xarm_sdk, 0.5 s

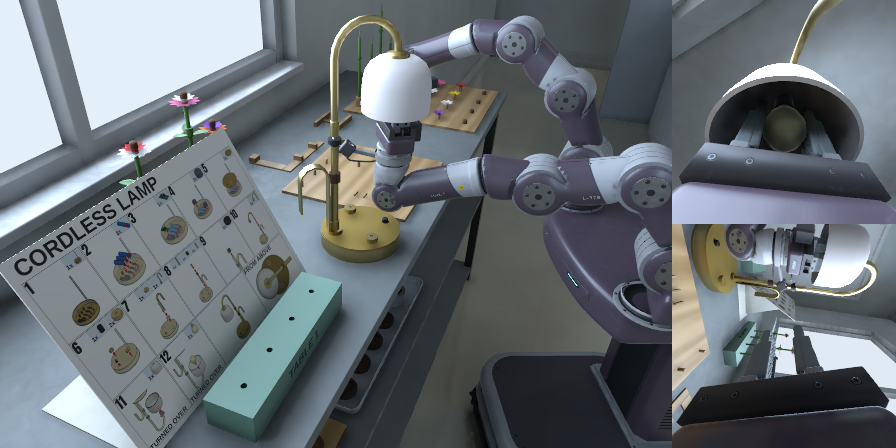R 545 -222 1016, 42 91 -6, -26 18 95, 27. L 528 10 1124, 0 0 100, -18 98 0, 45. Base. Camera 637 920 1421, 0 -84 -55, -100 0 0
right.set_servo_cartesian([545.1, -221.7, 1016.5, 93.5, 18.1, 156.2])
right.set_gripper_position(240)
left.set_servo_cartesian([528.3, 10.4, 1123.8, -0.1, 0.2, 10.4])
left.set_gripper_position(403)
base.move(0.0, 0.0, 0.0)

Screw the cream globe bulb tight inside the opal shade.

right.set_servo_cartesian([545.0, -221.3, 1016.7, 93.6, 18.1, 156.2])
left.set_servo_cartesian([530.1, 8.8, 1123.1, 0.2, -0.1, 72.0])
left.set_gripper_position(372)
base.move(0.1, -0.1, 0.0)
